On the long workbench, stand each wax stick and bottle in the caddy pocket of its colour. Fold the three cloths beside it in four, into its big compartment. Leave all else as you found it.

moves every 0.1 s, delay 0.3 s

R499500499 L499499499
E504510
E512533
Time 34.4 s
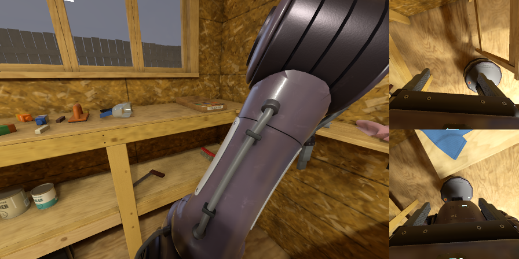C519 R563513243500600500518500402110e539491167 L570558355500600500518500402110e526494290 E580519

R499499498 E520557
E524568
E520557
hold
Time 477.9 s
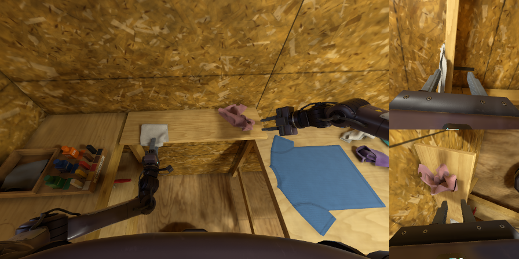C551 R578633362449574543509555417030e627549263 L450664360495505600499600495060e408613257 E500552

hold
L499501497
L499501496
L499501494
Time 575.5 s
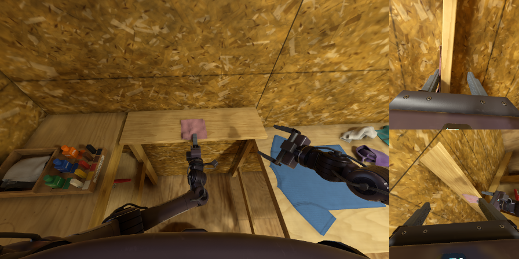C551 R573626338458550576449556435110e631551228 L501665367496505600500600495060e453621262 E500552

L500500492
L500500490e501498498
Re500501501 L499500489
L499500490
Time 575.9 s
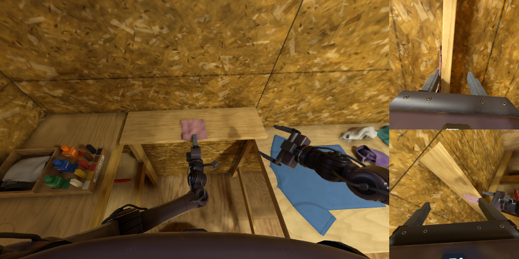C551 R573626338458550576449556435110e631551228 L501665366496505600500600495060e453621261 E500552

L499500491
L499500493
L499500495
hold
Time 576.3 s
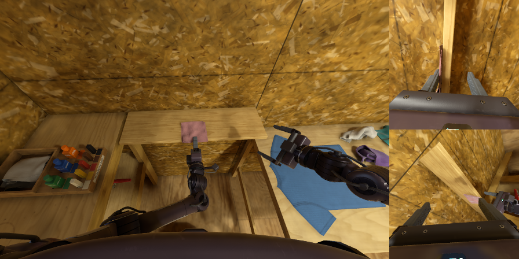C551 R573626338458550576449556435110e631551228 L501665362496505600500600495060e451622260 E500552

L499500499
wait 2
L499493498503500500500
L499486497505500500500
L499481497504500500500
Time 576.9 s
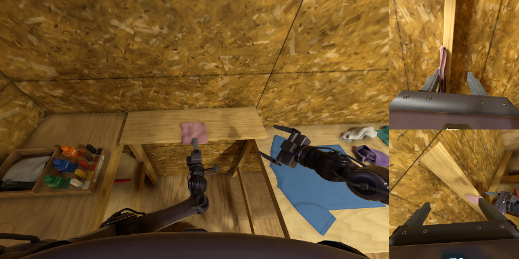C551 R573626338458550576449556435110e631551228 L501665361496505600500600495060e451622259 E500552

L499480497502500500476
L499485498
L499491498
L499493498
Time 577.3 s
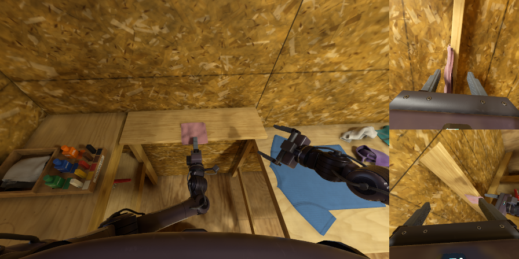C551 R573626338458550576449556435110e631551228 L501660360496501600500600499060e449622259 E500552

L499493497
L499493498
L499494499
L499496501
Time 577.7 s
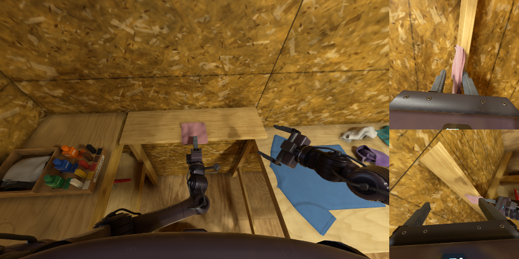C551 R573626338458550576449556435110e631551228 L501655359496500600500600500036e446622259 E500552

L499498502
hold
hold
L499499499500500500464
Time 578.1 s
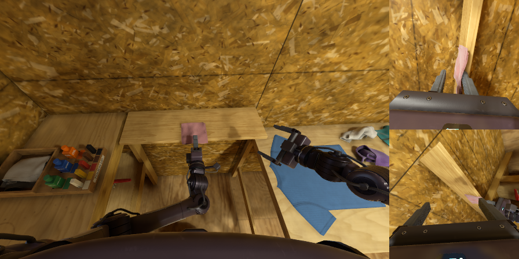C551 R573626338458550576449556435110e631551228 L501653359496500600500600500036e445622259 E500552

hold
hold
hold
hold
hold
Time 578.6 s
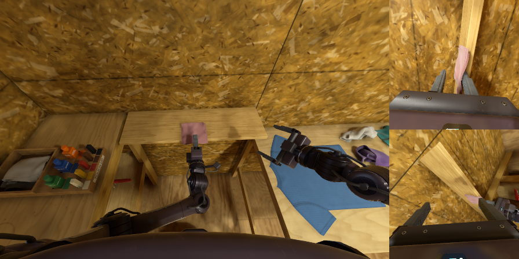C551 R573626338458550576449556435110e631551228 L501653360496500600500600500035e445622259 E500552

hold
hold
hold
hold
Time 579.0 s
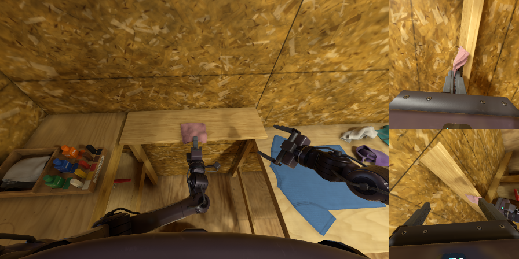C551 R573626338458550576449556435110e631551228 L501653360496500600500600500003e445622259 E500552

hold
L498498499499501500500
L498496499498502500500
L497493500496504501500
L497490501493506501500
L496486501491509501500e463491507
L495483501489511502500
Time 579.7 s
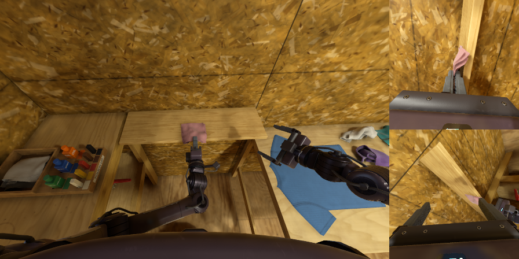C551 R573626338458550576449556435110e631551228 L501652360497502600499600498003e443622259 E500552

L495481501488512502500
L495480500487513502500
L495480500487513502500
L495479500487513503500
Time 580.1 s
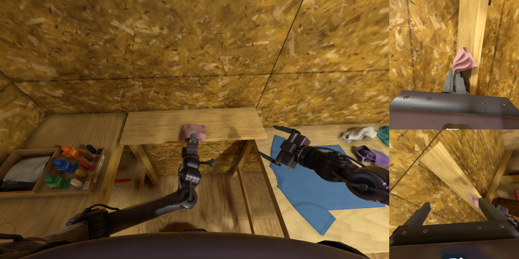C551 R573627338458550576449556435110e631551228 L500648361509515598496599485003e428620262 E500552

L493478499487513503500
L490477499488513503500
L487477498488513504500
L484476497489513506500e476473514
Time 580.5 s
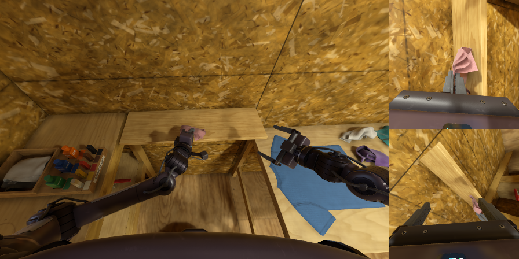C551 R573627338458550576449556435110e631551228 L498639361527535590487594467003e410612264 E500552

L481475496489513507500e478467522
L477474496488513507500e486471522
L476474495488513507500
L475474494488513507500
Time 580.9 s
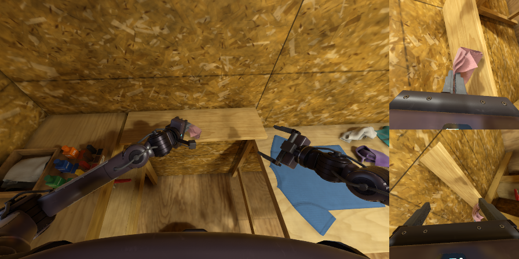C551 R574627338458550576449556435110e631551228 L493628361539552576473585456003e398602267 E500552

L473474494489510506500e494470521
L469475493490507506500
L464476491491503505500e489471507
L460478490492498504500e482465498
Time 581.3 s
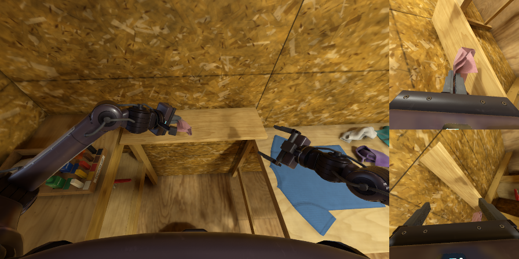C551 R574626338458550576449556435110e631551228 L483617359546568558455574450003e393589275 E500552

Re500503501 L455481489494494503500e476460488
L452482488495491502500e476464480
L450484487496489502500e480474476
L450486487497488502500
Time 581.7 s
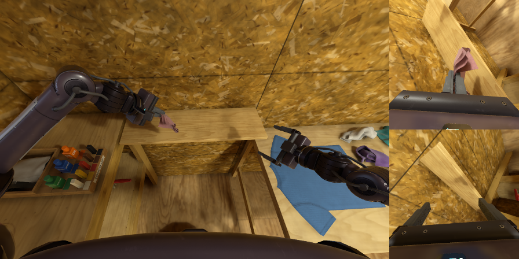C551 R574627338458550576449556435110e631551227 L467606356542578547447563443003e386575277 E500552

L449489488498488502500
L449492488498488501500
L448494487499487501500
L448495486500487501500
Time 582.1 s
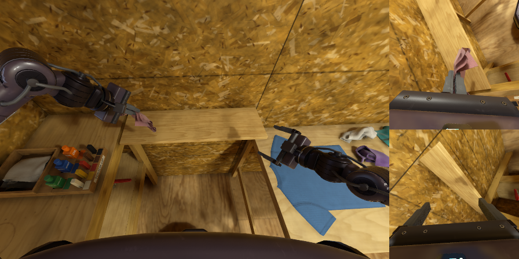C551 R574626338458550576449556435110e632551227 L445599351531582548456557431003e376562266 E500552

L448496485500487500500
L448496485500487500500
L448496486500487500500
L448498486500487500500
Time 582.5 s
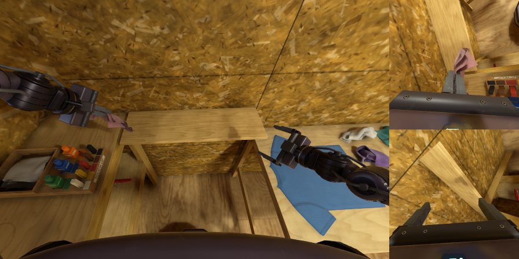C551 R574626338458550576449556435110e632551227 L422596345520583552469556423003e370553248 E500552

L448499486500488500500
L448500486500488500500
L448500486500488500500
L448501485500489500500
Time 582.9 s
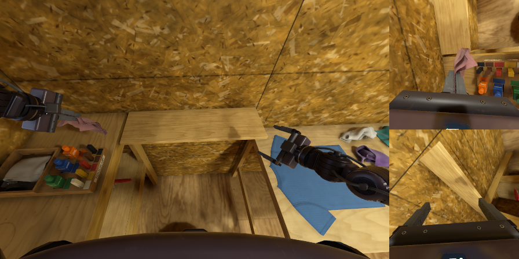C551 R574626338458550576449556435110e632551228 L399595340510583555485556418003e370542231 E500552

L448502485500489501500
L449503485501489501500
L450505486501490500500
L450508486501491500500
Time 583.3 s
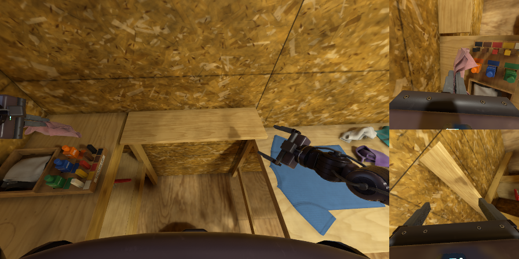C551 R574626338458550576449556435110e632551228 L375595334500583555500555417003e373534221 E500552

L452511487500493500500
L456512488501494501500
L464511490501495501500
L472509492
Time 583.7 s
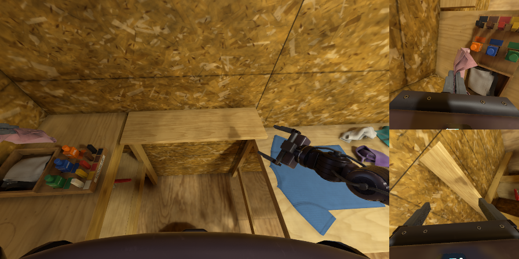C551 R574626339458550576449556435110e632551228 L352598328491583556513556418003e375532217 E500552

L482506495500498500500
L490503496500498500500
L496501497
hold
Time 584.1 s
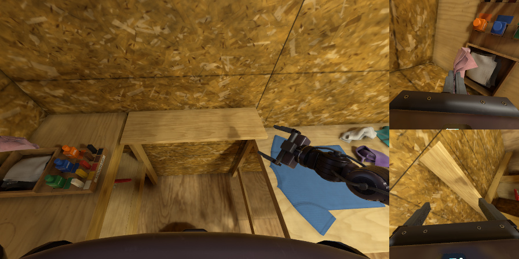C551 R574626339458550576449556435110e632551228 L336603324487582556517557420003e375532218 E500552

hold
L501498499
hold
hold
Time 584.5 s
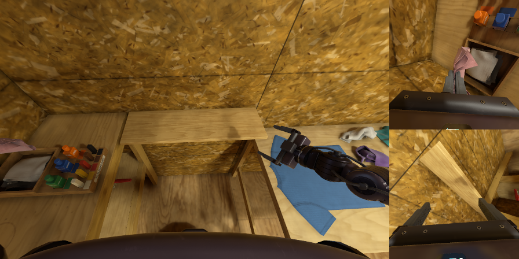C551 R574626339458550576449556435110e632551228 L333605323486582555519557420003e375532218 E500552

L501501499500501501500
L500503500500501503500
L499506500500502506500
L499509500499504508500
L499511501499505510500
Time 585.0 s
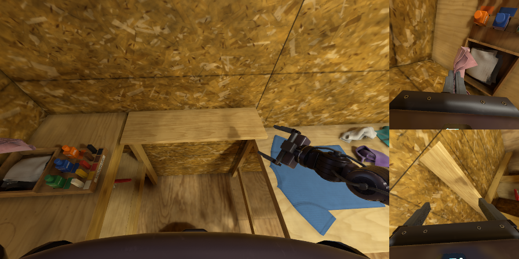C551 R574626339458550576449556435110e632551228 L332605323486582555518557420003e375532218 E500552

L498514502499505512500
L498515502498505513500
L499515501498505512500
L499512501499504509500
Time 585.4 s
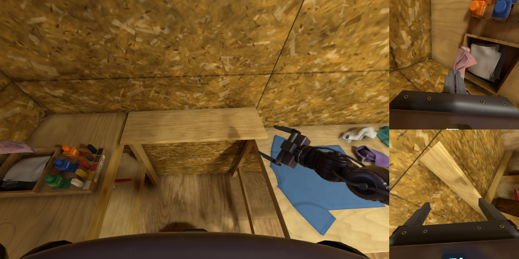C551 R574626339458550576449556435110e632551228 L332609324480581555507558418003e374532219 E500552

L499509499499503507500
L499505499499502505500
L500502499
hold
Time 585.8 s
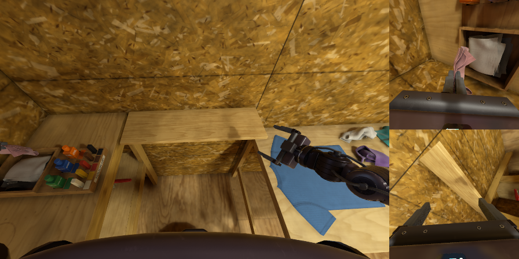C551 R574626338458550576449556435110e632551228 L330616325470578555491555417003e374532221 E500552

hold
L501499499
hold
hold
L502499499
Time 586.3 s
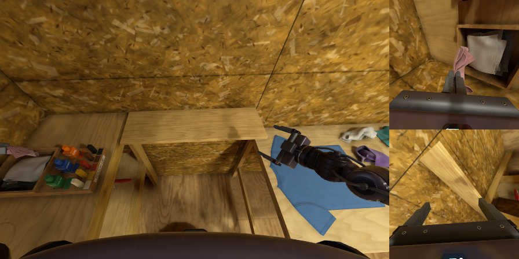C551 R574626338458550576449556435110e632551228 L330617325467577555487554417003e374533222 E500552

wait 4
L502499498
L503500498
L504502498e499504499
L505504498
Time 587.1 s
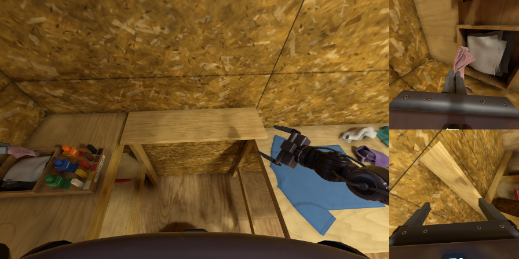C551 R574626338458550576449556435110e632551228 L330617326467577555487554417003e374533222 E500552

L506506498500500499500
L506509497500500498500
L505511495500501498500
L503513493501501498500
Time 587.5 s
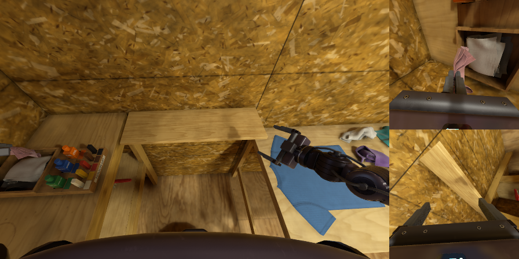C551 R574626339458550576449556435110e632551228 L332619325467577555487554417003e373534221 E500552

L500515490501500498500
L497516487501500498500
L496516485501500498500
L495515484501500499500
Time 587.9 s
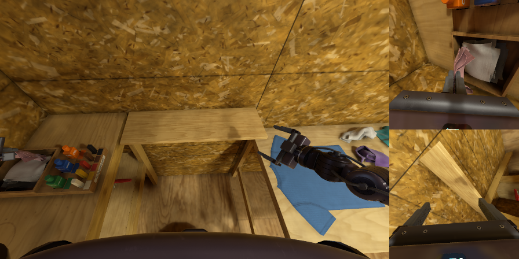C551 R574627338458550576449556435110e632551228 L333624323470578555488555417003e373534221 E500552

L495513485501501499500
L496512487502501499500
L497510489
L497508490
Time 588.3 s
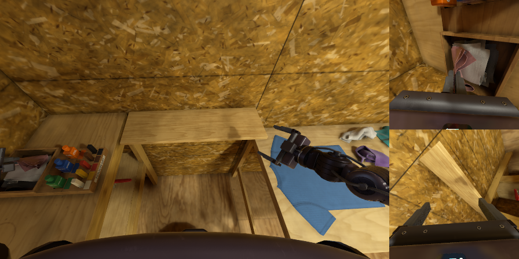C551 R574626338458550576449556435110e632551228 L332632318472578556490556418003e374534221 E500552

L498506491500500499500
L499505493
L500503496501500500500
L500502497
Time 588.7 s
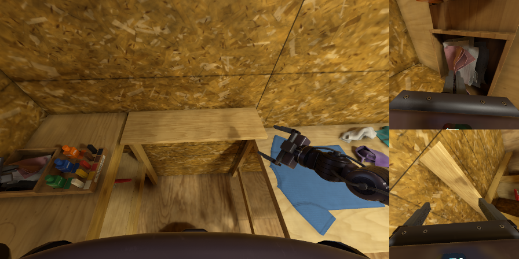C551 R574626339458550576449556435110e632551228 L330637313474577558490557419003e374534221 E500552

hold
hold
hold
hold
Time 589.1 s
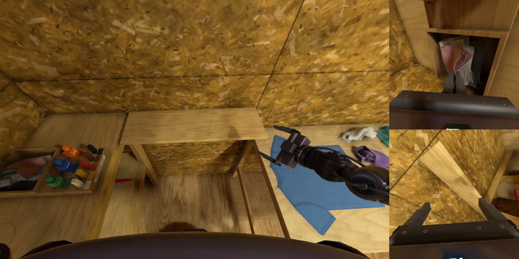C551 R574626339458550576449556435110e632551228 L329639311474577558490558419003e373534221 E500552

hold
L500502497500500499500
L499506494
L497509491501500498500
L497511490502499496500
L498511491502499496500
L498509492501499497500
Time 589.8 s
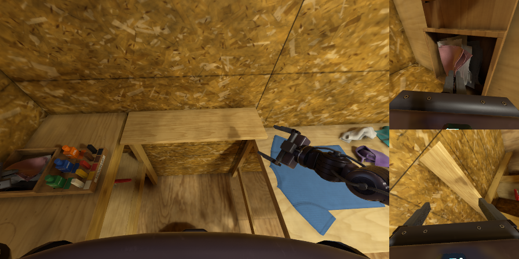C551 R574626339458550576449556435110e632551228 L328640310475577558491558419003e373534221 E500552

L499507494501500497500
L500504497
L501501498500500499500
hold
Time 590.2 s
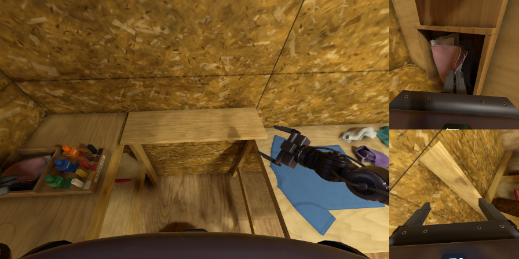C551 R574626339458550576449556435110e632551228 L327645307479577560495560420003e373536223 E500552

hold
hold
L500499499500500500510
hold
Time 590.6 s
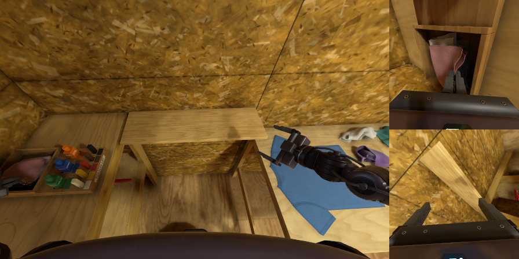C551 R574626339458550576449556435110e632551228 L327647306480577560497561421003e372537223 E500552

hold
hold
hold
hold
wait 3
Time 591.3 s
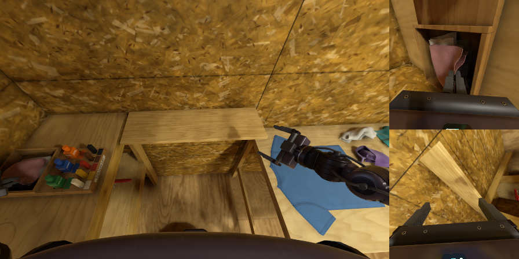C551 R574626339458550576449556435110e632551228 L327647306480578560497561421003e372537223 E500552

hold
L501498498
L502497497
L503494496
L504491494500499500500
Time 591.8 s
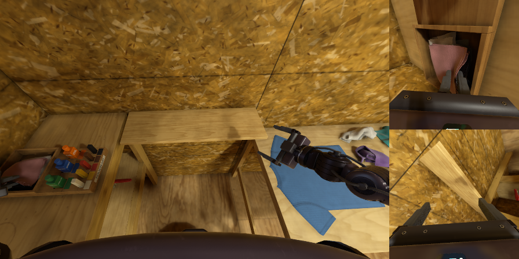C551 R574626339458550576449556435110e632551228 L327647306480578560497561421013e372537223 E500552

L506487492500499499500
L507483491500499499500
L509479491500499498500
L510475491499498497500e509486483
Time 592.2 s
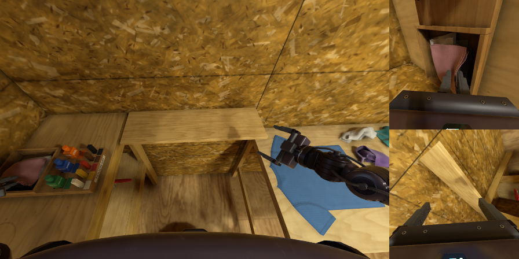C551 R574626339458550576449556435110e632551228 L328645305480578560497561420013e373535221 E500552

L511471492499497496500
L513467495499497495500
L513467498498497494500
L512469502498498494500
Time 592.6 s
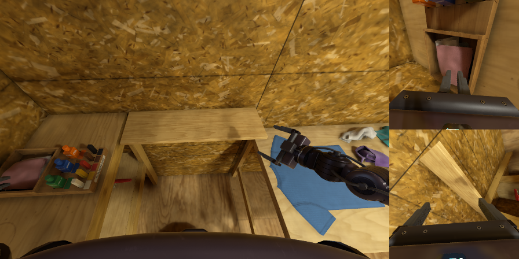C551 R574627339458550576449556435110e632551228 L331636301481579559501560420013e377529215 E500552

L510473503498498495500
L508476503498499496500
L506480503499499496500
L506484502499499497500
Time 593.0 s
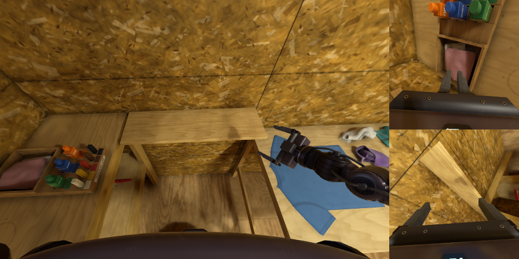C551 R574627339458550576449556435110e632551229 L336622300485581556509558419013e381522209 E500552

L504488501499500498500
L503492500
L502496500500500499500
hold
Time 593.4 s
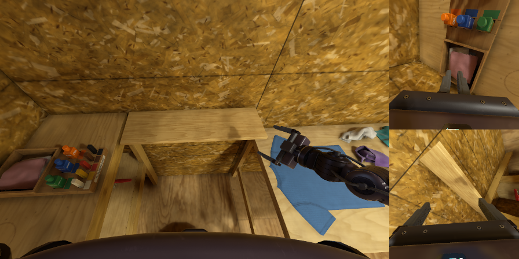C551 R574627339458550576449556435110e632551228 L339613302488583554514555418013e384518208 E500552

hold
L500499499
hold
hold
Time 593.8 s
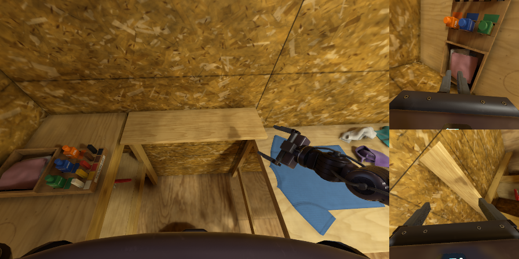C551 R574627339458550576449556435110e632551228 L340611302490584553515554417013e384518208 E500552

L502497498500500500540
L504493498500500500540
L506487497501500500540
L509481496501501500540
L512475495500501500540
L514470494500501500540
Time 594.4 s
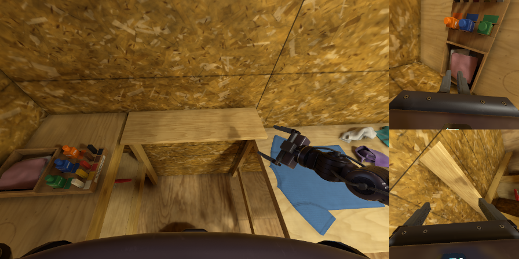C551 R574627339458550576449556435110e632551228 L340610302490584553515554417013e385517207 E500552

L515468494501501500540
L515469494501501500540e514498483
L513474495501502500540e508507483
L509480496500502500540e503509487
